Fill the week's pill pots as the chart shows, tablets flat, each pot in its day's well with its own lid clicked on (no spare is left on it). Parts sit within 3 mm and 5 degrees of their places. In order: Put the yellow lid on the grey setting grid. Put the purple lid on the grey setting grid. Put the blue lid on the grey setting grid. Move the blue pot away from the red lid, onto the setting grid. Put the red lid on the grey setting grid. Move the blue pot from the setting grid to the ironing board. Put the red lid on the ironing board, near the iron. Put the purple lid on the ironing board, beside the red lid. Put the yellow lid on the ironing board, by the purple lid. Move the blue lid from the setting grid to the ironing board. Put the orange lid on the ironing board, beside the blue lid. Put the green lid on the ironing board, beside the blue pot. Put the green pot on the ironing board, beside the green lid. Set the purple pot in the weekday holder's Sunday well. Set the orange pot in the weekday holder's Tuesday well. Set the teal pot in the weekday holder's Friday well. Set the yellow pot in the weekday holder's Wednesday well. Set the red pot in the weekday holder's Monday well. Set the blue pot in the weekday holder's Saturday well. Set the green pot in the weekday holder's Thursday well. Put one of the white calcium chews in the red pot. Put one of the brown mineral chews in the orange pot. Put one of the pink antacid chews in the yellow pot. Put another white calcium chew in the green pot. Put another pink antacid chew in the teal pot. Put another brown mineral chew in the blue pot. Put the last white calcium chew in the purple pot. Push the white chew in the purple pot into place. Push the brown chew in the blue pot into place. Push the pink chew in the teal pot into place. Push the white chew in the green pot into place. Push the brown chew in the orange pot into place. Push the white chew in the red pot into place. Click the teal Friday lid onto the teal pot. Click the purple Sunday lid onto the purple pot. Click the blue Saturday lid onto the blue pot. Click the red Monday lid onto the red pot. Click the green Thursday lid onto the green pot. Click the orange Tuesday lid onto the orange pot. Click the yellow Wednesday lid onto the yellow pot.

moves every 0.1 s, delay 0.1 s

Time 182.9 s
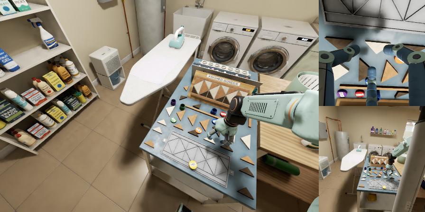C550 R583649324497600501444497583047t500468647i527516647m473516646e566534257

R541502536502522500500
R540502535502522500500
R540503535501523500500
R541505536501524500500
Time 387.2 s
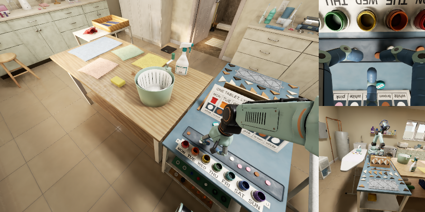C550 R568647309500600500464500593031t500473634i519511632m481511632e559525248

R496501509i501500500m499500500
R496501509
R496502509
R495503509
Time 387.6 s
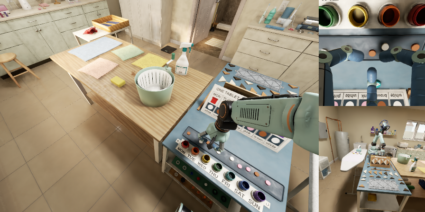C550 R566648313500600500464500593029t500477633i519511632m480511632e559526251

R495503509
R496504509
R496505508
R496506507
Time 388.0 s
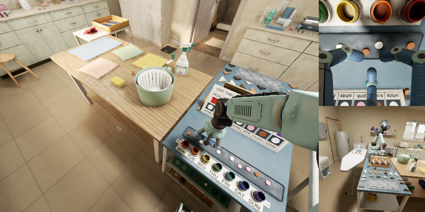C550 R564649317500600500464500593029t500477633i519511632m480511632e558529254

R496507506
R496508505
R497509504
R497510503
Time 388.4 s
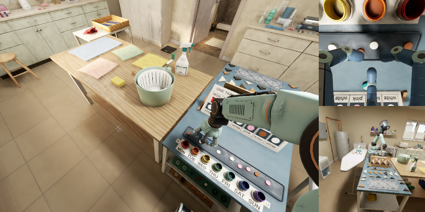C550 R562653320500600500464500593029t500477633i519511632m480511632e558531257

R497509502
R498509500
R499509499
R500506499
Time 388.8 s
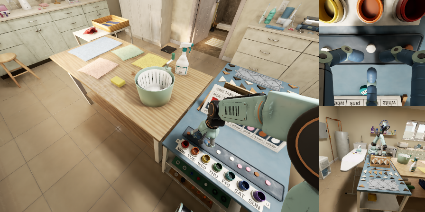C550 R561657320500600500464500593029t500477633i519511632m480511632e558533259

hold
hold
hold
R500506500
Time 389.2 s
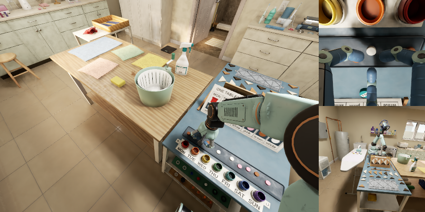C550 R561658320500600500464500593029t500477633i519511632m480511632e558534259

R501512499
R501514499
R500512499t500506500i496498500m505497500
R500509499t500510500m508495500
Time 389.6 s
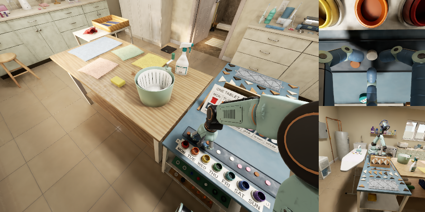C550 R561663320500600500464500593027t500479633i519511632m481511632e558536262

R500506500t500504500i496498500m504498500
R500503500t500503500i496498500m504498500
Rt500502500i496498500m503499500
Rt500500499i499499499m502499499
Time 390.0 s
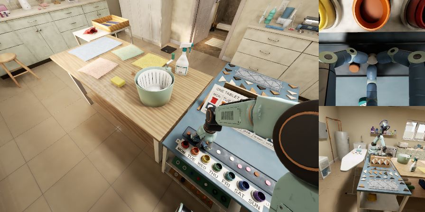C550 R561665320500600500464500593015t500485633i514508633m487507633e558537263

Rt500502497i496497497m504498497
Ri496498497
Rt500504498i495497497m505497497
R500498500i494497497m506497497
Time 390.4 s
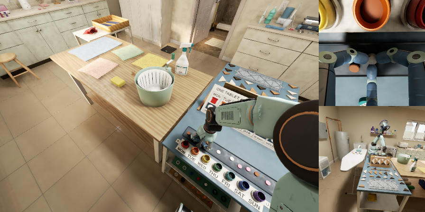C550 R561665320500600500464500593014t500485632i514508632m488507632e558537263

R498489500t500505498i493497496m506496496
R493479499i492496495m507496495
R478474495t500506497
R463476492
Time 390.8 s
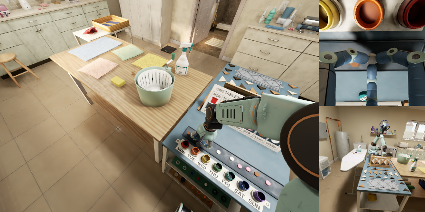C550 R557657319500600500464499593014t500485633i514508632m488507632e556532258

R453486490
R454497490t500506496i491495494m509495494
R469506494499500500500i492496495m508496495
R488511498t500504497i494496496m506497496
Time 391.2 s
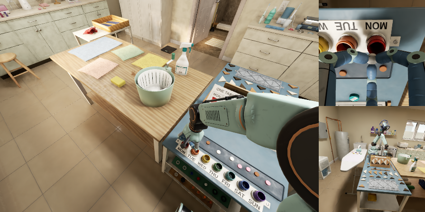C550 R539655315500600500464500593014t500485633i514508632m488507632e549529256

R497509499t500502499i498499499m502499499
Rt500499500i501501500m499500500
Rt500496500i503502500m497502500
Rt500494500i505503500m495503500
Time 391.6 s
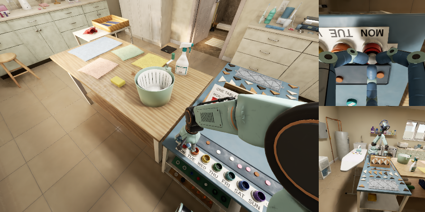C550 R538657315500600500464500593016t500484633i515509632m487507632e548530257

Rt500494500i505503500m494504500
hold
hold
hold
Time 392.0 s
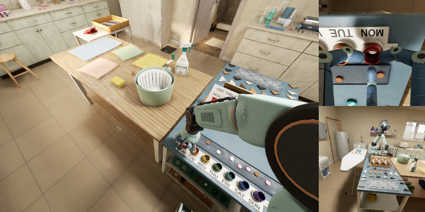C550 R538657315500600500464500593028t500478633i520511633m481511632e548530257

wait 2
R501493505
R504488513
R511492530
R516501543
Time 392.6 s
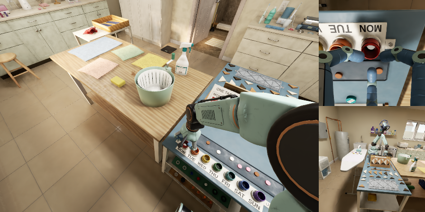C550 R540654319500600500464500593029t500478633i520511633m481511632e549532259

R514510538
R510514526
R505510512
hold
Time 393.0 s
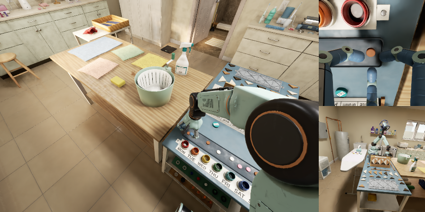C550 R545658333500600499464501593029t500478633i520511633m481511632e550540267

R500500500
hold
hold
hold
R501506498
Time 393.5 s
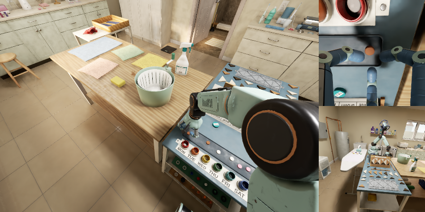C550 R545658334500600500464500593029t500478633i520511633m481511632e550540267

R503512497
R503514498
R501512499t500506500i496497500m504497500
R500509500
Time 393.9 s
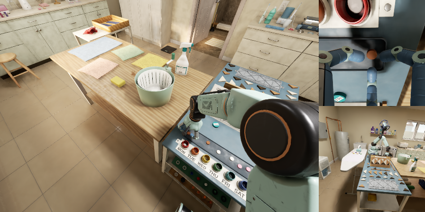C550 R546663333500600500464500593028t500478633i519511633m481511632e550543269

R500506500t500505500i496498500m504498500
R500503500t500504500i496498500m504498500
Rt500503500i496498500m504498500
Rt500500499i498499499m502499499
